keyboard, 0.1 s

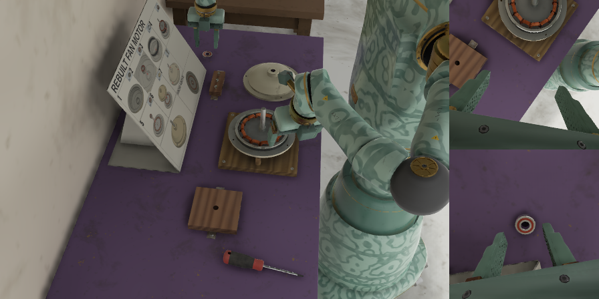R -56 1038 1441, 0 100 0, 99 0 -12, 50. L 156 863 843, -8 94 33, 97 0 25, 90. Base. Camera 1090, 0 73 68, 100 0 0

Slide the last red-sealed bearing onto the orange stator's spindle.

R> d1 f10 s1
